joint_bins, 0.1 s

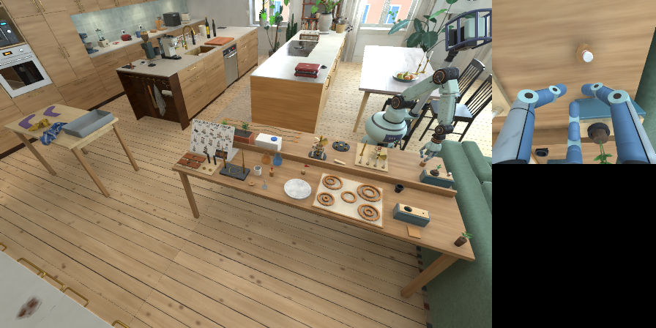R joints -9 26 122 -4 24 -18, 393 60 112, 1 -1 -100, 87 50 1, 28, tips 0 -22 147, 19 11 147, -18 11 147. Torso joints 284. Base. Camera 1652 -1252 1236, -75 -3 -66, 1 100 -5

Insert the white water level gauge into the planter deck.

120 126 133 125 125 138 50 128 128 128 128 128 128 128 128 128 128 128 128 128
